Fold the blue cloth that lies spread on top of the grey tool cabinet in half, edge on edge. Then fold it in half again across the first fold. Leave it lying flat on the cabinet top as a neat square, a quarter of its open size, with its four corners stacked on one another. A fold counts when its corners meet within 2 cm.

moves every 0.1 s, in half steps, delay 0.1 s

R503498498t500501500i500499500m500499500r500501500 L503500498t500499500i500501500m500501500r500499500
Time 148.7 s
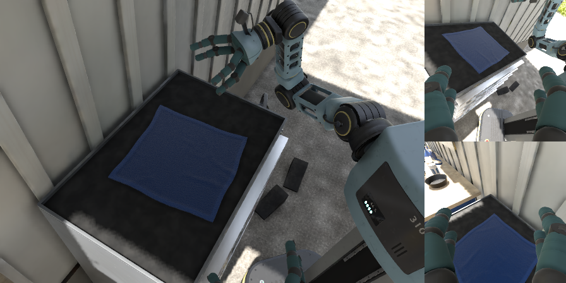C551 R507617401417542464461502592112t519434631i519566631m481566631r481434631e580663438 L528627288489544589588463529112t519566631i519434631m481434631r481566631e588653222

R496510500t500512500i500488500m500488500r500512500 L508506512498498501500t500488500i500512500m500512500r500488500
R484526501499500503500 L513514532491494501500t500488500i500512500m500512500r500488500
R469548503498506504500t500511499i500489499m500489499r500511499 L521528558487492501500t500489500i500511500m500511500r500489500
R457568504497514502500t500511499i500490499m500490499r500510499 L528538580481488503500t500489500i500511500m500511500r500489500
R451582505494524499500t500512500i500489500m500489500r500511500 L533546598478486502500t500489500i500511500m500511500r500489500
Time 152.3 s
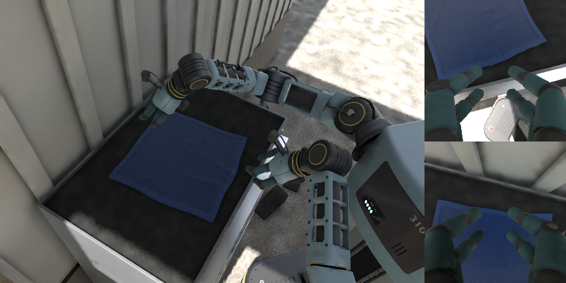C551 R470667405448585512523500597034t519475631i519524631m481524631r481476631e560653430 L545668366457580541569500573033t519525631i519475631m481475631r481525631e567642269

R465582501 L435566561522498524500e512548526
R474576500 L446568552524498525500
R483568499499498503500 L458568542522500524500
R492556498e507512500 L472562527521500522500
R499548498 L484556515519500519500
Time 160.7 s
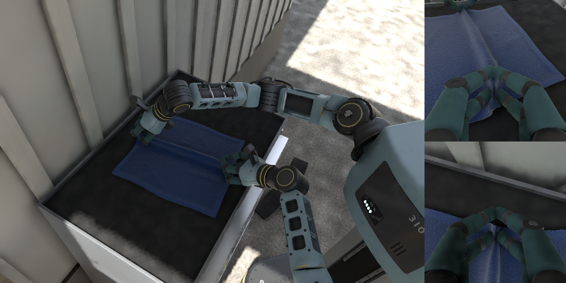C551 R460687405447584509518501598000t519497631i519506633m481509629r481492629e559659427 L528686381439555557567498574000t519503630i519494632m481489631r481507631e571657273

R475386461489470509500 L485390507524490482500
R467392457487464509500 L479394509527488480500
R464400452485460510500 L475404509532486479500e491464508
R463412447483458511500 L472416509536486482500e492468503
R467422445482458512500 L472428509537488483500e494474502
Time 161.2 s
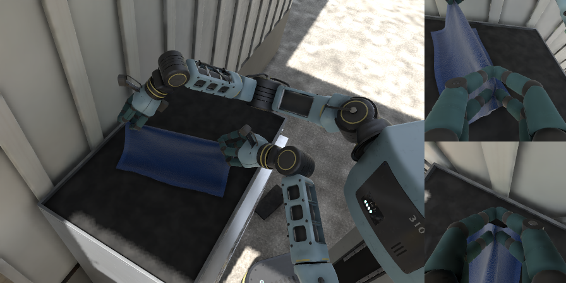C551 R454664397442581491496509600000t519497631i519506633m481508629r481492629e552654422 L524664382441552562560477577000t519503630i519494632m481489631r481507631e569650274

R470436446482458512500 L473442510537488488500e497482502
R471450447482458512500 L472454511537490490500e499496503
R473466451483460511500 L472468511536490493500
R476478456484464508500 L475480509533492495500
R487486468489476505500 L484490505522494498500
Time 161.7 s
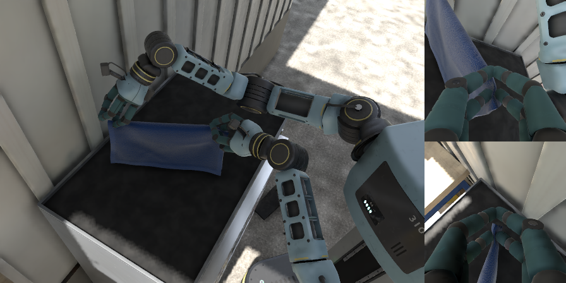C551 R447651384445573460463521590000t519497631i519506633m481508629r481491630e543648412 L516651385440539570549449571000t519503630i519494632m481489631r481507631e569648275

R495492482493488504500
hold
hold
hold
hold
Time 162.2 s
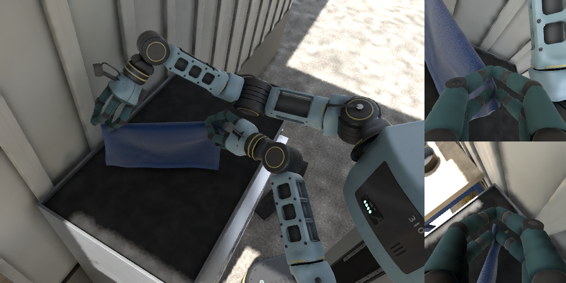C551 R445650381447570453455524586000t519497631i519506633m481508629r481491630e542647411 L515650386439535571547444568000t519503630i519494632m481489631r481507631e569650275

hold
hold
hold
hold
hold
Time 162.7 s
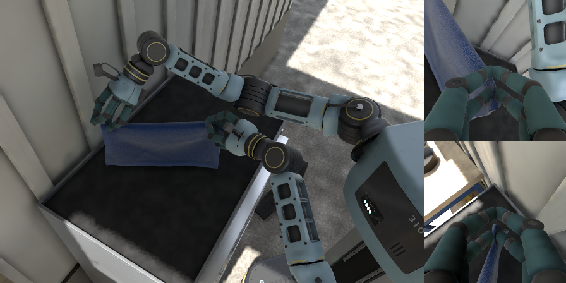C551 R445650381447570453455524586000t519497631i519506633m481508629r481491630e542647411 L515650386439535571547444568000t519503630i519494632m481489631r481507631e569650275

hold
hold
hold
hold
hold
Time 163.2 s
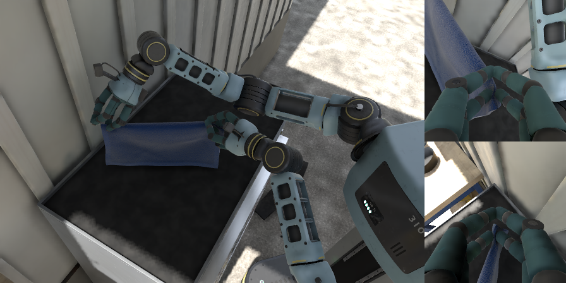C551 R445650381447570453455524586000t519497631i519506633m481508629r481491630e542647411 L515650386439535571547444568000t519503630i519494632m481489631r481507631e569650275

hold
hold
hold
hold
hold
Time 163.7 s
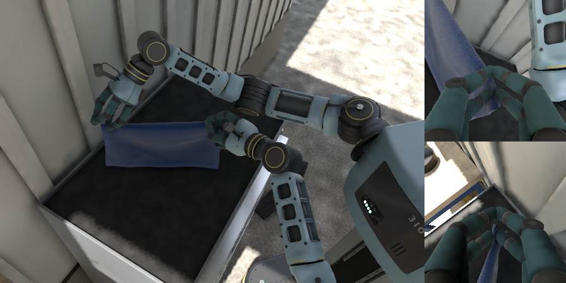C551 R445650381447570453455524586000t519497631i519506633m481508629r481491630e542647411 L515650386439535571547444568000t519503630i519494632m481489631r481507631e569650275

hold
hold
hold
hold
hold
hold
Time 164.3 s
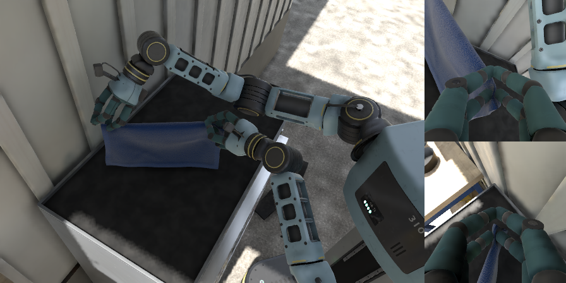C551 R445650381447570453455524586000t519497631i519506633m481508629r481491630e542647411 L515650386439535571547444568000t519503630i519494632m481489631r481507631e569650275

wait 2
R506510480503500498500 L506510480498500497500
R509524459508502497500 L509522459494498494500
R510546434512504497500 L509542437487496492500
R512560419515504497500 L510556424482496488500
R512570411517504496500 L509568418481494486500
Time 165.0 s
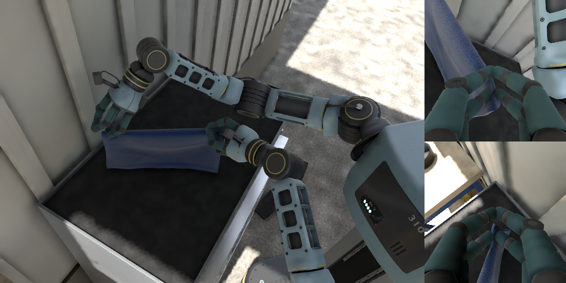C551 R446655374447573457457520588000t519497631i519506633m481508629r481491630e542651408 L515655379439540568545446571000t519503630i519494632m481489631r481507631e569651268

R512574411517504496500 L509574418480494484500
R510576412516506499500e497526469 L508578421480494484500
R510578412516506499500 L508578421479494485500
R511580414516506499500 L508580421479494485500
R512578416515504497500 L508578421481492486500
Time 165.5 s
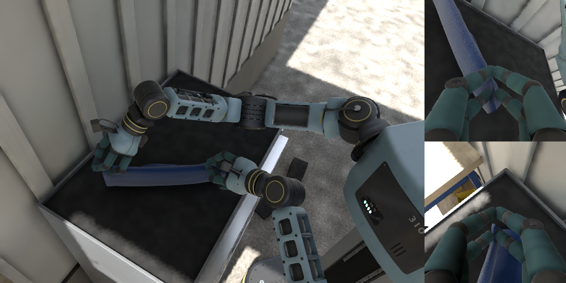C551 R447671356447579469461510592000t519497631i519506633m481508629r481491630e542657402 L517671362441555559536452580000t519503630i519494632m481489631r481506631e571654256

R511570421513504499500 L507572426482492488500
R509562432513504499500 L508562435485494488500
R507548445512504500500 L508550450486496490500
R507536460t500528480i500456461m500464472r500537471 L507538462490496492500t500472480i500542463m500543466r500459465
R506522472t500519487i500466474m500473482r500528481 L504522473t500482487i500532475m500534477r500469477
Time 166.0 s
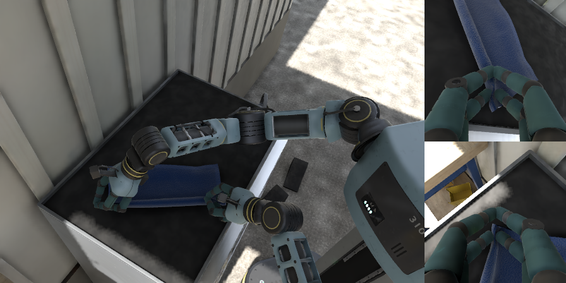C551 R449685342447582478464502593000t519497631i519506633m481508629r481492630e541660394 L518685349444565551529458586000t519503630i519494632m481489631r481506631e574657249

R505510482503500501500t500499497i500492492m500494496r500507496 L504510483t500502497i500507492m500511493r500493493
Rt500484500i500513498m500511502r500490501 Lt500516500i500488498m500492499r500512499
Rt500484501i500516500m500514502r500487502 L502498496t500516501i500485500m500489500r500515500
Ri500515501m500515502r500486501 Lm500488501r500515501
Rm500507501r500493501 Lm500493501r500508501
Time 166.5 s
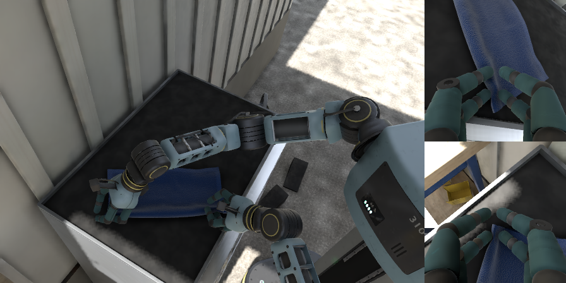C551 R449688339447582480464500593013t519484631i519513631m481515630r481485630e541661391 L519688346444568548527460588013t519516630i519487630m481484630r481515630e575657247

Rm500502500r500498500 Lm500498501r500502501
Ri500501500m500499500 Lr500499500
Rr500501500 Lm500501500
R504494500t500494500i500506500m500505500r500495500 L503496498t500507501i500493501m500494500r500505500
R507474507t500490500i500511500m500510500r500490500 L502480496500502500500t500511500i500489500m500490499r500510500
R514452517500496500500 L498462494497504499500i500490500
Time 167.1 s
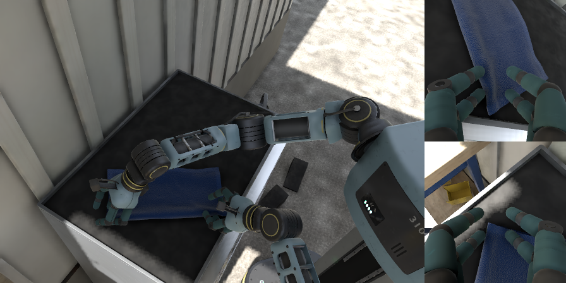C551 R449687339447582480464500593032t519475631i519524631m481524631r481476631e541661391 L518687345444568548527460588032t519524631i519477631m481476632r481524631e574657247

R522438534500482500500i500506500 L493450490492512503500t500505500
R530438550500468500500 L489448486486522504500m500498500
R537444564500456500500 L484452479484530505500
R542452575500452500500 L478454474483534506500
R546458582500450500500 L473460470483534506500
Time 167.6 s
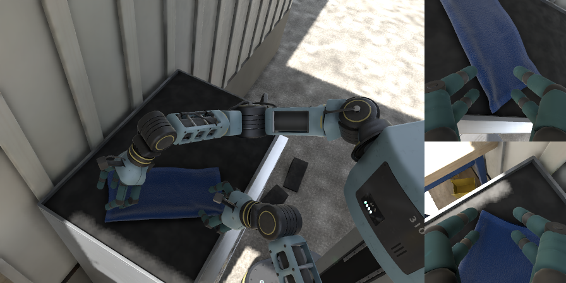C551 R455675349452582469445500584046t519469631i519531631m481531631r481469631e543659403 L515677342450571550542469585047t519532631i519469631m481469631r481531631e572648245

R548464585499452498500e527482575 L471464466483534506500
R552468591499452498500e530482571 L469470463482532505500
R553472592499452498500 L467474460482532505500
R554476594500450500500 L467478460483532506500
R554478594500450500500 L467480460483534506500
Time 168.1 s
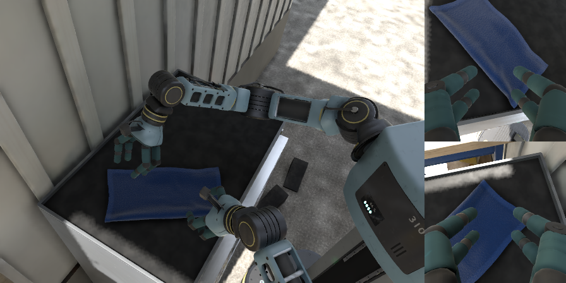C551 R464669366464582455422500562047t519469631i519531631m481531631r481468631e548657415 L509672335459576551560480577047t519532631i519468631m481469631r481531631e572642243

R554482594499450498500 L467484460483534506500
R554486594499452498500 L466486458482534505500
R553488592499452498500 L464488459483534506500
R550490589500452500500 L465492461483534506500
R548492581500452500500 L469494463481532508500
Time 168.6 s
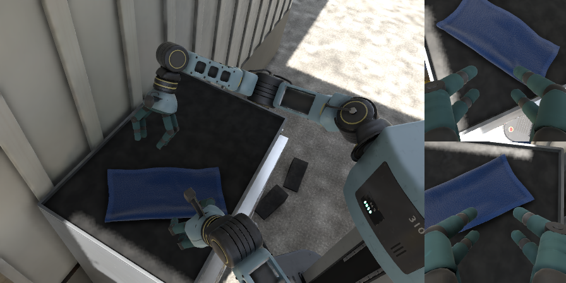C551 R475666386482582445405500531047t519469631i519531631m481531631r481468631e554653425 L502669327469581550579492561047t519532631i519468631m481469631r481531631e571639244

R543496570500456500500 L471496466483530506500
R530496547499470498500 L482496476487522506500
hold
hold
hold
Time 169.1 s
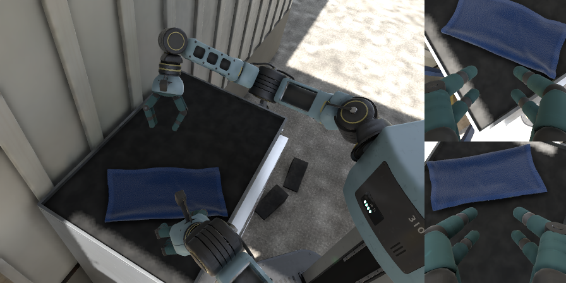C551 R481665397495581442400500509047t519469631i519531631m481531631r481468631e555650428 L497668322475584547588500547047t519532631i519468631m481469631r481531631e570636248

hold
hold
R490502473503512501500t500505500i500495500m500495500r500505500 L515502512500488500500t500495500i500505500m500505500r500495500
R477504446504526502500 L527504528503476501500
R467504419506538501500t500506500i500495500m500495500r500505500 L539506539506468501500t500495500i500505500m500505500r500495500
R462504408504544502500t500501500i500499500m500499500r500501500 L544506543508466502500t500499500i500501500m500501500r500499500
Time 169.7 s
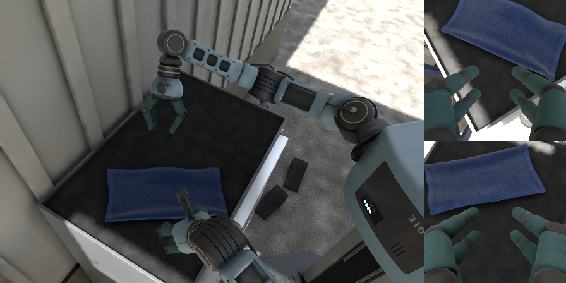C551 R479666394492582443401500514040t519472631i519529631m481528631r481471631e555650427 L498669324472584546585500552041t519528631i519471631m481472631r481529631e570636247

R457506401505546504500t500507498i500490498m500491498r500509498 L547506543508464502500t500493498i500510498m500510498r500490498
R456508400505548504500t500501500i500497500m500497500r500503500 L545508544508464502500t500498500i500503500m500503500r500497500
R455510401505550504500t500505499i500492499m500493499r500507499 L545508544508464502500t500494499i500509498m500509498r500491498
R455510401505550504500t500498501i500502501m500501501r500499501 L543512544508464502500t500501501i500498501m500498501r500502501
R455512401505550504500 L544516543508464502500
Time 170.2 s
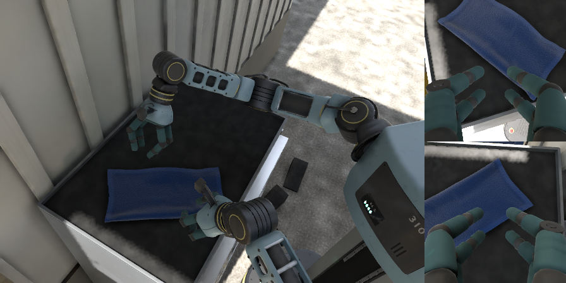C551 R470668375474584453411498545028t519478631i519522631m481522630r481478631e551654421 L507670333459581541569498572028t519523631i519478630m481479630r481522630e570636246

R456514400505548504500 L542520542507464503500
R457518401505548504500t500499500 L539528539506464501500
R457524401505550504500i500501500m500501500r500499500 L536534537506464501500
R457534404505550504500 L531544530507462500500
R459542407505550504500 L525548524508462502500
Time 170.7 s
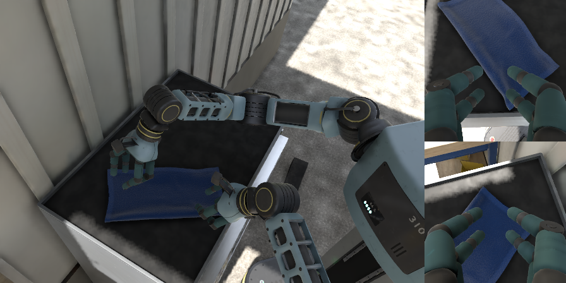C551 R460672354459585468432495574032t519476631i519524631m481523631r481477631e543656407 L514675342448579532547495588031t519524631i519476631m481476631r481524631e568637252

R466554417505548504500 L521554517508464502500
R473566432505546504500 L515554512507466503500
R484570453505538504500 L510550505504474502500
R491568472503530505500e499514462 L507544503503482501500
R499554487502518503500 L506534501
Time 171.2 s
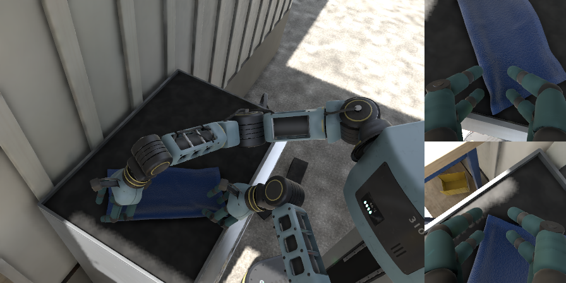C551 R452684339450586487461491592032t519476631i519524631m481524631r481476631e539658390 L518686346440577522524491597031t519524631i519476631m481476631r481524631e568643259

R501538494 L504524500
R503520498
hold
hold
hold
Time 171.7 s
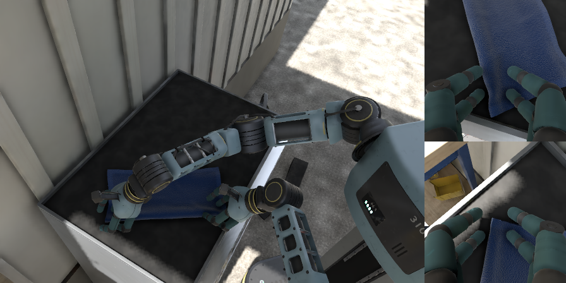C551 R452691337447585492468490594032t519476631i519524631m481524631r481477631e540660388 L518691346439577520520490597031t519524631i519476631m481477631r481524631e568645260

R501508502494500499500r500498501 L502504499494500499500
R501508502489500498500t500505500i500495500m500495500r500503501 L502502499489500498500t500495500i500505500m500503501r500495500
L500502500487500499500t500492498i500511497m500510498r500488497
R501508502494500499500t500502500i500498500m500497500r500500501 Lt500483494i500526490m500524491r500473490
Rt500505498i500491497m500490497r500509497 Lt500477489i500534482m500534482r500464481
